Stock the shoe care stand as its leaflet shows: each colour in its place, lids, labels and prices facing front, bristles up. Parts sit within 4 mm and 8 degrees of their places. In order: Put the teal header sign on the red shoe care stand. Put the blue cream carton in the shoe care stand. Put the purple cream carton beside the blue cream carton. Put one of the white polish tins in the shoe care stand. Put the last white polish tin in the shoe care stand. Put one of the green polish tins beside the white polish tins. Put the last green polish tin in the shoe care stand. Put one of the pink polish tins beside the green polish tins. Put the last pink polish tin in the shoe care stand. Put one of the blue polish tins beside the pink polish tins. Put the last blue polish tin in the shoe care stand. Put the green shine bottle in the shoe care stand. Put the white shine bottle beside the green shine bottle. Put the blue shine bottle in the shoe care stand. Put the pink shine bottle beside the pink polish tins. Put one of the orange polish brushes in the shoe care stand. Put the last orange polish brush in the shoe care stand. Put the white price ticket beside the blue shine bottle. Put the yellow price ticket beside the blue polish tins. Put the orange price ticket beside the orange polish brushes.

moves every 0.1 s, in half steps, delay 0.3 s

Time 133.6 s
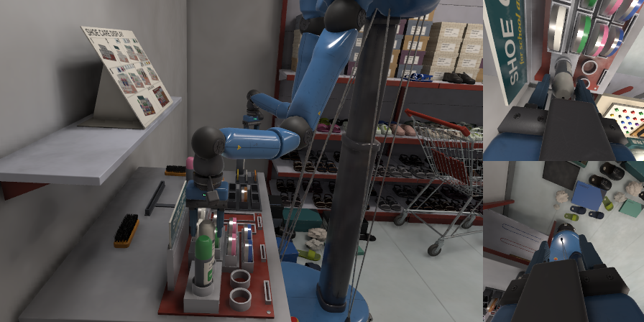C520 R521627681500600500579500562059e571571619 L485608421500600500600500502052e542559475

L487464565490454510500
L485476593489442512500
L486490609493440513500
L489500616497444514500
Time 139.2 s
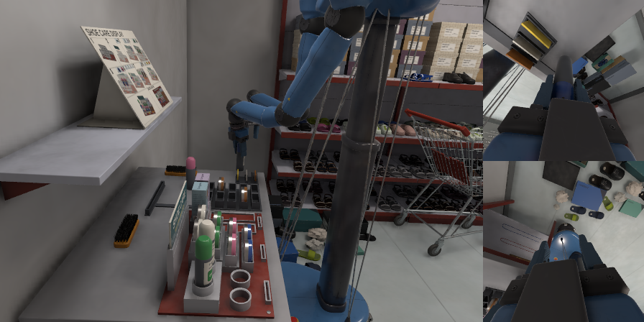C520 R521627682500600500579500562059e571571619 L507624611515598513444498583040e547560541

L468436406513516519500
L469444400510516522500
L472452394505516524500
L475458391502516523500
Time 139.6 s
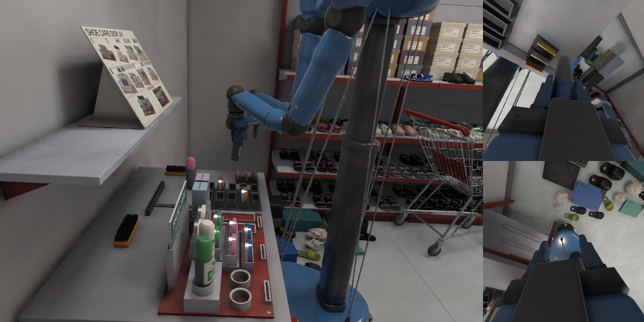C520 R521627681500600500579500562059e571571619 L500605594505597524455481587040e555567525

L475460389499514524500
L479466383495514524500
L481470382491514523500
L486474379487512522500
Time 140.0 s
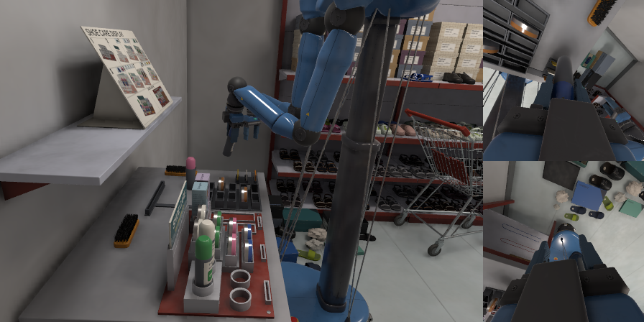C520 R521627682500600500579500562059e571571619 L494594571491595529470470591040e563570513

L488480377482510521500
L492484376478510518500
L497488375476510516500
L499492373473508511500
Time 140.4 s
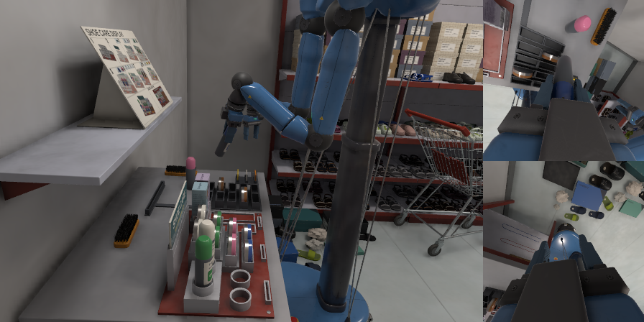C520 R521627681500600500579500562059e571571619 L491588548479594525483471594040e569571508

L501496372470506506500
L505502373471506502500
L508504371472506498500
L512508372471506492500
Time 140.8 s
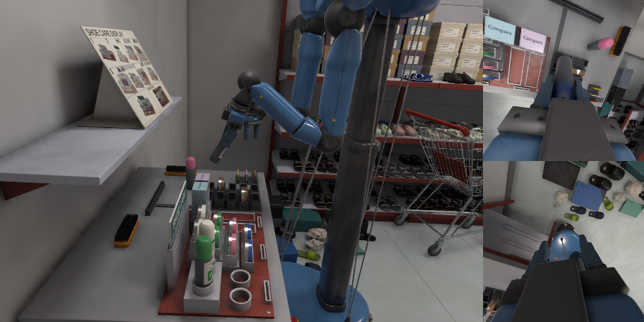C520 R521627682500600500579500562059e571571619 L490585520469594511493486599040e576571506

L513512372474504489500
L515516375476504485500
L517520375479504482500
L519522375486502481500
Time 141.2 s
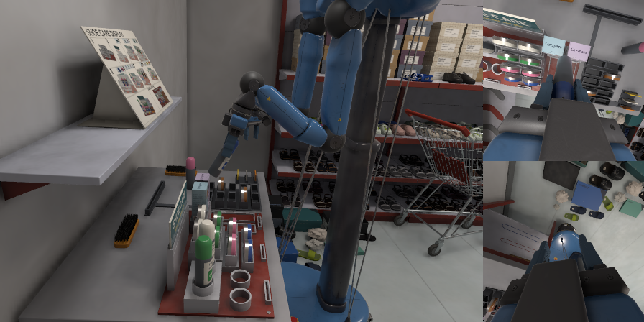C520 R521627682500600500579500562059e571571619 L493586489472595491498509600040e576571507

L521524378490500480500
L522528380494498478500
L522532382498498479500
L521536384502498480500
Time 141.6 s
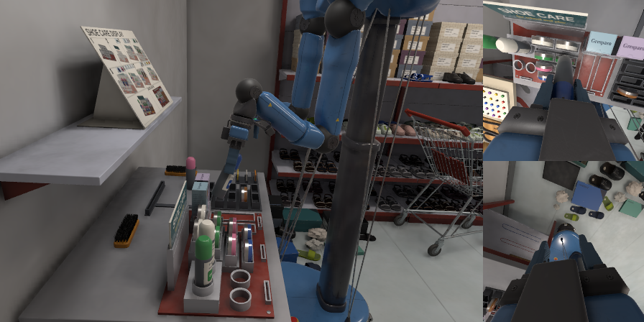C520 R521627682500600500579500562059e571571619 L497591461484597480503521598040e569571503

L521538386506498479500
L521542388510500480500
L518546391512500482500
L517552395514500482500
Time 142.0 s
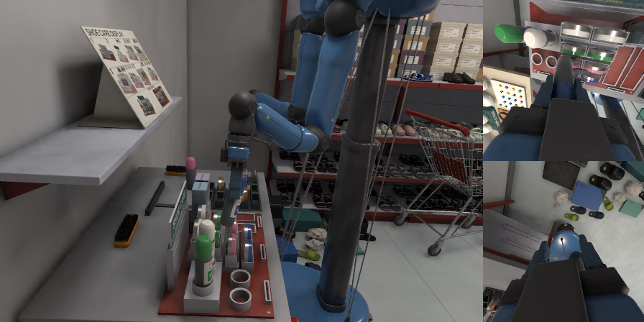C520 R521627682500600500579500562059e571571619 L502598436500598481505519598040e559569493

L517554404516500483500
L513554425515500487500
L508550451512500490500
L503542474
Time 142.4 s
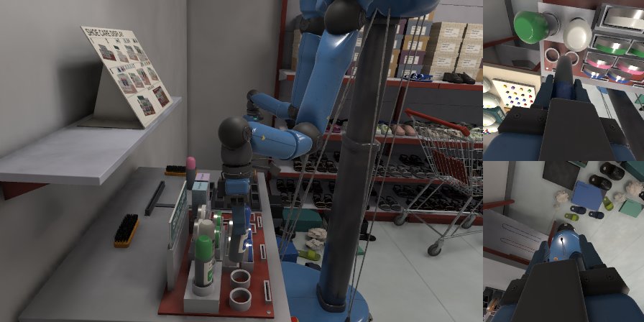C520 R521627681500600500579500562059e571571619 L506608415512599490506509599040e551564480

L502534492
L500518500
hold
L500498500
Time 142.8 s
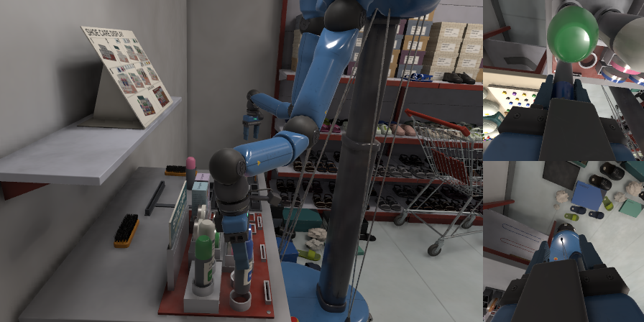C520 R521627681500600500579500562059e571571619 L508620403520598499507500600040e545557468

hold
hold
L500502500
L498506502
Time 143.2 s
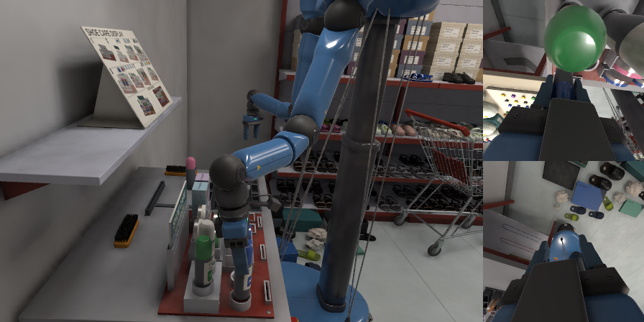C520 R521627682500600500579500562059e571571619 L508621404520598498507500600040e545557468

L498510502
L500516500
L500520500
L500520500
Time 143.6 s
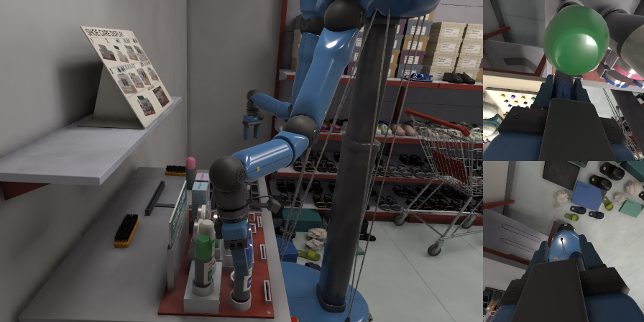C520 R521627681500600500579500562059e571571619 L508622403520598499507500600040e545557468

L500518500
L502516500
hold
hold
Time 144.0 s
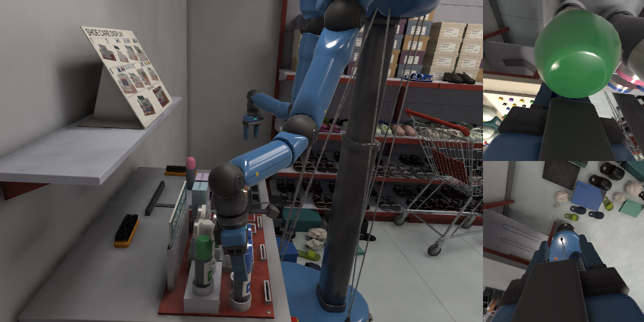C520 R521627681500600500579500562059e571571619 L507627403520598499507500600040e544556467

hold
L500502500500500500512
hold
hold
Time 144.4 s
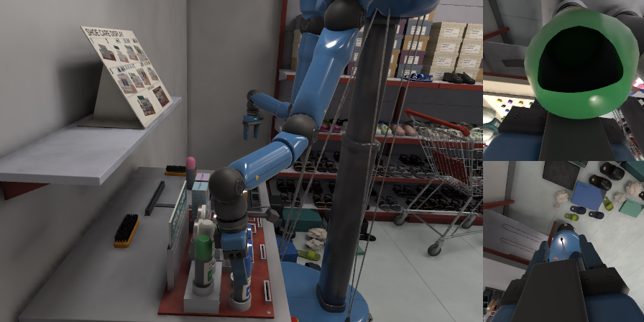C520 R521627682500600500579500562059e571571619 L508628403520598498507500600040e544556467

hold
hold
hold
L500496500
L502482500
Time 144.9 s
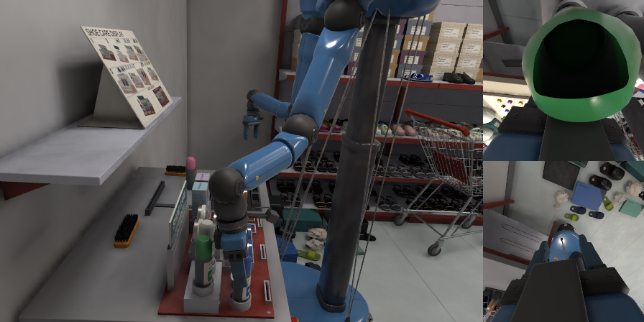C520 R521627681500600500579500562059e571571619 L507629403520598498507500600052e544556467

L502466500
L500454500
L500448500
L500444500
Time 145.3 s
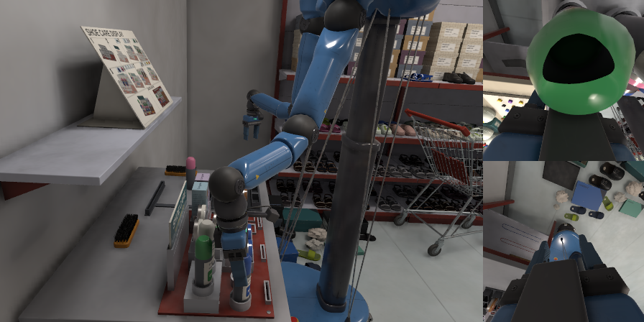C520 R521627681500600500579500562059e571571619 L508626403520598498507500600052e545557467

L498442502
L493440517495498505500
L485438536487494514510
L474446566486492518500
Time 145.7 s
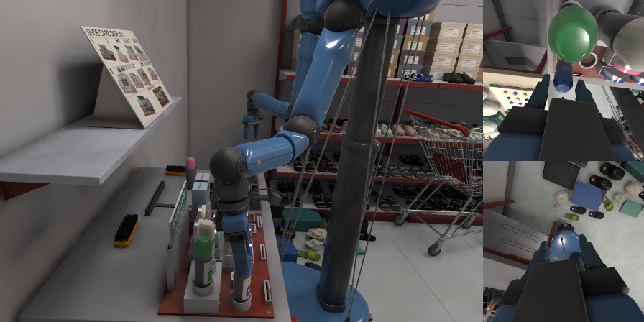C520 R521627681500600500579500562059e571571619 L508616404519598498507501600052e545557468

L463456593488490520500
L458472606490490520500
L457486612494490521500
L457496614500490518500
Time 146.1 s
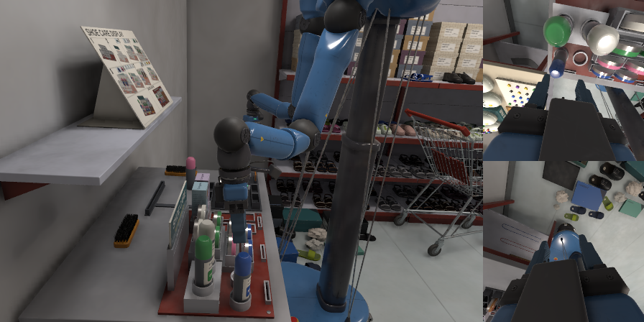C520 R521627681500600500579500562059e571571619 L503601414509599490502510600053e550564480

L457502614503492517500
L456506616505492515500
L456508616507492514500
L458508616510494510500
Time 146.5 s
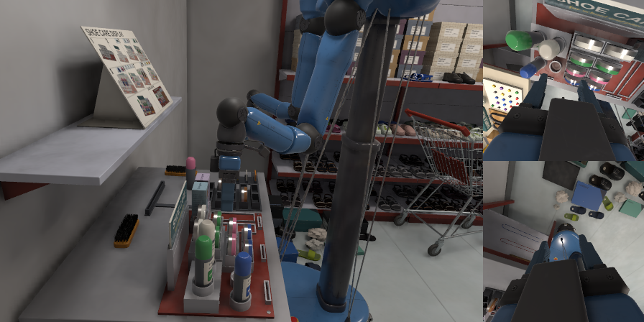C520 R521627682500600500579500562059e571571619 L493598439496599486492514599062e557569493

L460510618511494508500
L462510619511492506500
L464508619511492504500
L464508617512494502500
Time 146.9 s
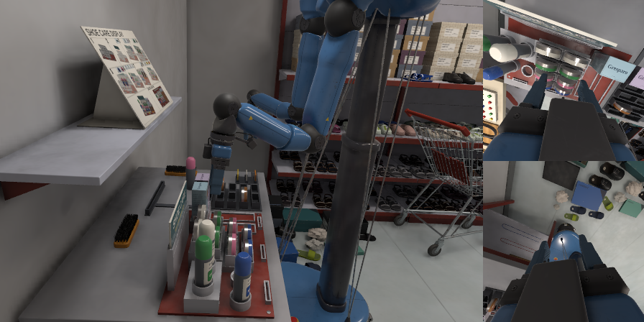C520 R521627681500600500579500562059e571571619 L485599461488599490487509599062e560570499

L466508618512494500500
L468508620511494498500
L468506620509494496500
L468504618505494493500
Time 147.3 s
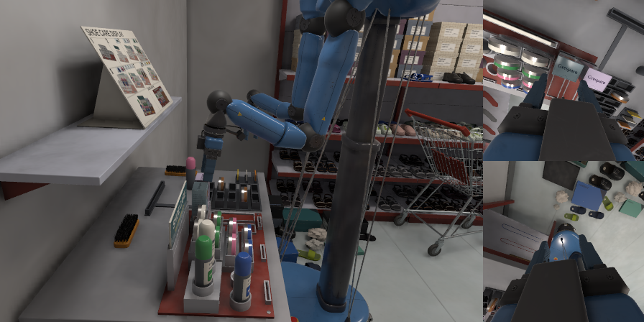C520 R521627681500600500579500562059e571571619 L477601487485599496481501598062e560570503

L468504618504494493500
L470506618504494491500
L470508616502494490500
L468510616502496492500
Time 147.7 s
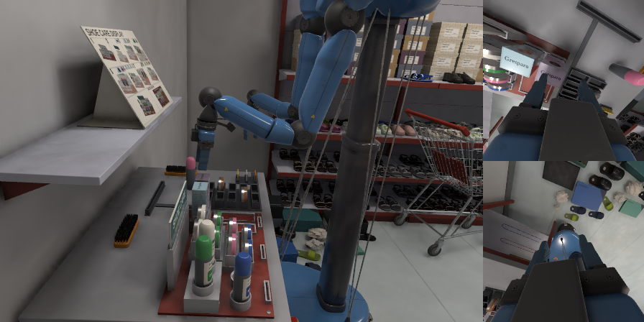C520 R521627681500600500579500562059e571571619 L469602516490599500476497597062e550568509

L467514616502498492500
L465522611499500494500
L465526603499500496500
L471524582
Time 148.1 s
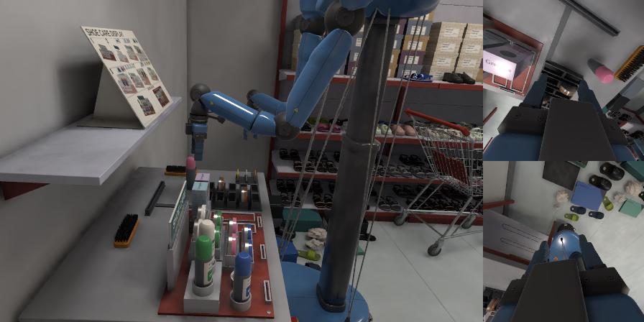C520 R521627681500600500579500562059e571571619 L462604542496600501472498596062e537562519

L478518557500500498500
L488510528
L496502507
hold
